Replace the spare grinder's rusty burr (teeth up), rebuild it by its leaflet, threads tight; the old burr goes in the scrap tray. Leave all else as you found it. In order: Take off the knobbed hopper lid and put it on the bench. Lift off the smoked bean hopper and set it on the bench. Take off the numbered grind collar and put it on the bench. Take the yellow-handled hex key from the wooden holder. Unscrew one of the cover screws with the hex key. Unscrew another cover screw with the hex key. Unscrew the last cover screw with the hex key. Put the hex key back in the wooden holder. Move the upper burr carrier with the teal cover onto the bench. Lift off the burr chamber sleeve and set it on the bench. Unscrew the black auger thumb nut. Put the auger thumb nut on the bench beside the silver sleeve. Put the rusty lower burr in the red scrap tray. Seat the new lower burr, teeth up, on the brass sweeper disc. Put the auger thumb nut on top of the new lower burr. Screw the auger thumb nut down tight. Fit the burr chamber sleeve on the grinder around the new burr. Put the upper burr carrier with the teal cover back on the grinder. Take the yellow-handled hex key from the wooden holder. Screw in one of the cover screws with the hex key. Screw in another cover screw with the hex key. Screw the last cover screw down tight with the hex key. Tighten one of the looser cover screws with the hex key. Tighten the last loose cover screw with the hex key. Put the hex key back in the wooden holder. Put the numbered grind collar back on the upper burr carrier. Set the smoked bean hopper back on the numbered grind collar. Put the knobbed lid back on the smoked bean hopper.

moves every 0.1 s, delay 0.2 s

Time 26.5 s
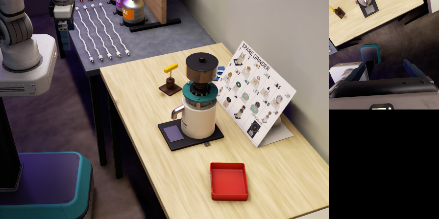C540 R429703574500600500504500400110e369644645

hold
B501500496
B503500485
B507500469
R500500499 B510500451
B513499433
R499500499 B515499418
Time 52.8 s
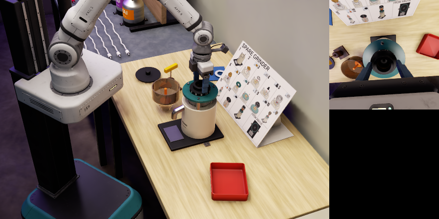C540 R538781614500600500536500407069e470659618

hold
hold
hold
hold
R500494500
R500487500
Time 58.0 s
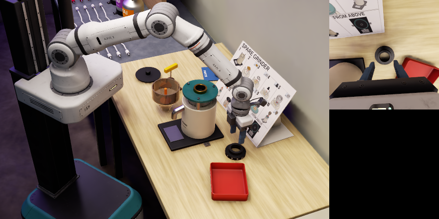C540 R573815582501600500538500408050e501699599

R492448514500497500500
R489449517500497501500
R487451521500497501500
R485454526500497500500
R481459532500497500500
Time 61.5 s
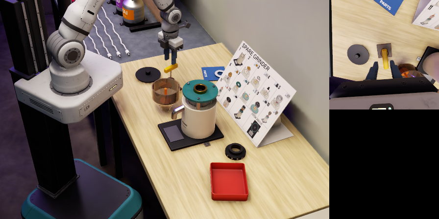C540 R510801684499600500566500425034e467664655

R500531500
R500524500
R499516500
R499510500
R500505500
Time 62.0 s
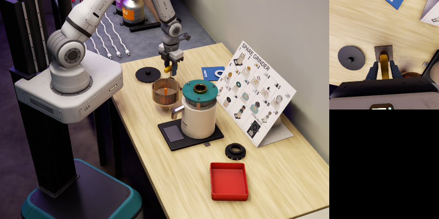C540 R510816683499600500567501426034e475674660

hold
hold
R500499500500500500466
hold
hold
hold
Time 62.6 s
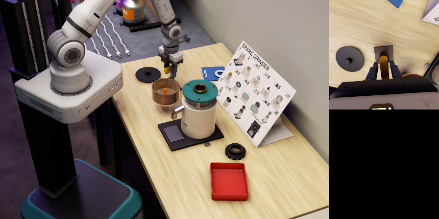C540 R510818683499600500567501426034e477676661

hold
hold
hold
hold
R500494500
R500487500
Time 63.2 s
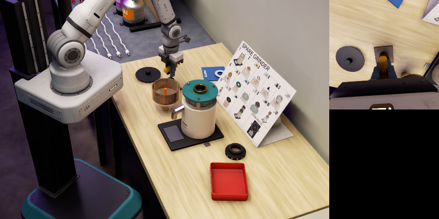C540 R510818683499600500567501426016e477675661

R499476499500500499500
R499467499500502499500
R500461497500513500500
R502460493500525500500
R504464486500537500500
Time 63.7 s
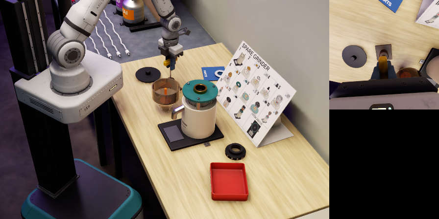C540 R510804683500600500562500421016e469666656

R505468479500545500500
R506472476500549501500
R507474474500549501500
R508475473500549500500
R508475472500549500500
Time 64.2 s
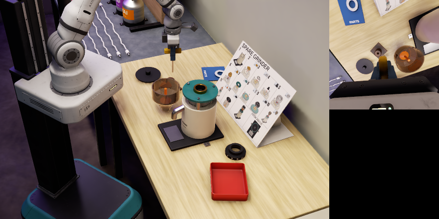C540 R513788674500600500495500400016e462658647

R508476472500549500500
R508477472500549500500
R508477471500549500500
R508477471500550500500
R508479470499550500500
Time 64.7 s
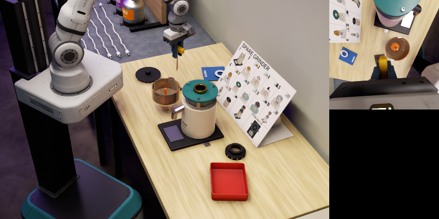C540 R517775659500600501418500443016e455652636

R508480470499549500500
R508480469500549500500
R509481468500549500500
R509482468500549500500
R509484468500549500500
